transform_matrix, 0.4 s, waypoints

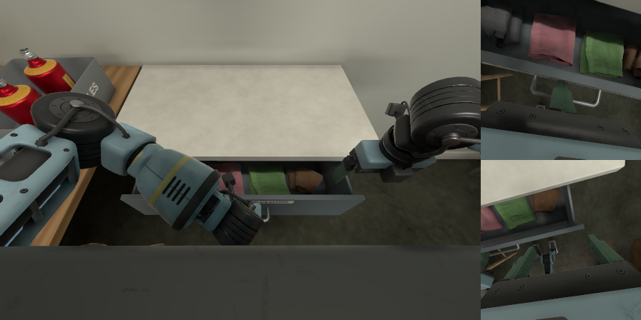R 387 -281 871, 7 -5 -100, -1 -100 5, 100. L 363 12 727, 45 4 -89, 2 -100 -4, 0. Base. Head 0 58. Camera 197 0 1248, 53 0 -85, 0 -100 0
right matrix: 0.998 -0.008 0.068 0.387 -0.005 -0.999 -0.050 -0.281 0.068 0.049 -0.996 0.871; gripper: 0.100
left matrix: 0.894 0.017 0.447 0.363 -0.001 -0.999 0.040 0.012 0.448 -0.036 -0.893 0.727; gripper: 0.000
base: 0.000 0.000 0.000
head: -0.002 1.011

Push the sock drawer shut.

right matrix: 0.998 -0.008 0.066 0.388 -0.005 -0.999 -0.050 -0.280 0.066 0.050 -0.997 0.870
left matrix: 0.814 0.034 0.580 0.441 0.003 -0.999 0.054 0.015 0.581 -0.042 -0.813 0.728
